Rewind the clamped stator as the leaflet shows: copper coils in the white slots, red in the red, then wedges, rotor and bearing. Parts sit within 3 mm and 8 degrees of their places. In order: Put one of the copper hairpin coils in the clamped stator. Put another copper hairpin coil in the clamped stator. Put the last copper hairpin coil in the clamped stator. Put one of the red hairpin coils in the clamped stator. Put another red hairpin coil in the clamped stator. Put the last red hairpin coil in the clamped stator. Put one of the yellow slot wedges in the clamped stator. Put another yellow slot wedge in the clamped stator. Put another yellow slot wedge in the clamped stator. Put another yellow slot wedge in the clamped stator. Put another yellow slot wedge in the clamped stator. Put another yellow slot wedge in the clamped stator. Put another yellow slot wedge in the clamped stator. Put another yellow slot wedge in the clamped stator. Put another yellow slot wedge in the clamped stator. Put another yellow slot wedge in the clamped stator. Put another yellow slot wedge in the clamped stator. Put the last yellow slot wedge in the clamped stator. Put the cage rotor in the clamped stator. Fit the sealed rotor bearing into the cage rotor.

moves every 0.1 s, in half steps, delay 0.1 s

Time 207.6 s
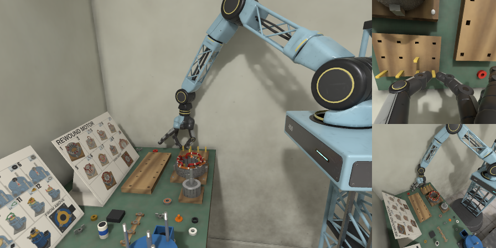C518 R490622530491600501402491518006t500484676i530625657m500513679r470624657e554460491

Rt500503499i500499501m500494498
Rt500507496i500493506m500486493r500497503
R500492500t500511494m500479489r500492506
R500478500t500512494i500493506r500492507
R500448500t500514494i500492506m500480491r500492506
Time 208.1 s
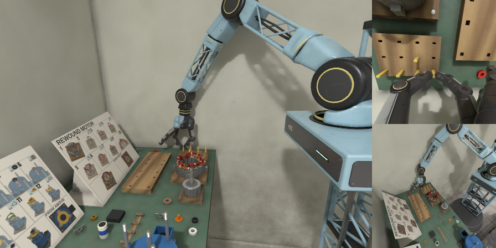C518 R490620530491600502402491518002t500486676i530619662m500511678r470618662e554459490

R500420500i500492506r500492506
R502408490500502500500i500492506r500492506
R508414476500506500500i500492505r500492505
R519438450500516500500i500492505r500492505
R528464421499526499500i500493504r500495503
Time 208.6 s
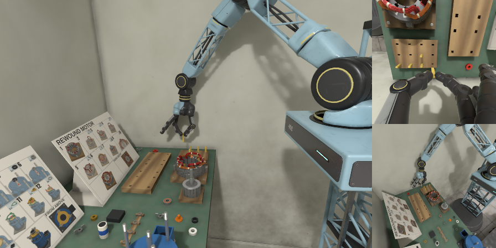C518 R492599525491600503403490524002t500486675i530607671m500511678r470606671e560443480

R534486398499532499500t500513495i500493504r500494503
R536496388500536500500
R540498387500536500500i500495502r500496502
R539498386499536499500r500496502
R534504398499532499500i500497501r500496502
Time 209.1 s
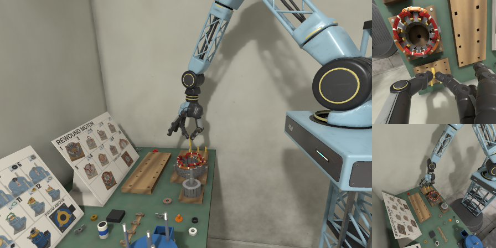C518 R502598496492600505416490553002t500486676i530598675m500511678r470600674e556429460

R528510418499526499500i500496502
R519520447499516499500
R510532475r500498501
R502534493499502499500
R500526500
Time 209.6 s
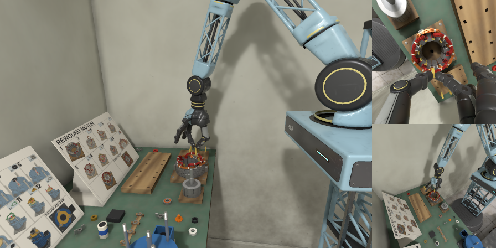C518 R506603483493600506423491564002t500486676i530594677m500511678r470597676e550428452

R500514500
hold
hold
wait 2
R500502500
R500504497501500501500
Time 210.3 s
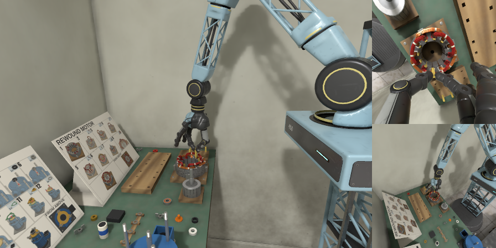C518 R506605484493600506424491564002t500486676i530594677m500511678r470596676e548430454

R500508497
R500510500
R500512503
R501512501
R501512499
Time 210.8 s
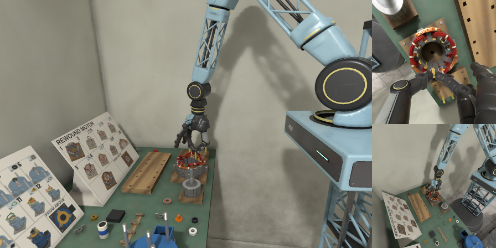C518 R506608483493600506424490564002t500486676i530594677m500511678r470596676e546432455

R500510500
hold
R501498499
hold
hold
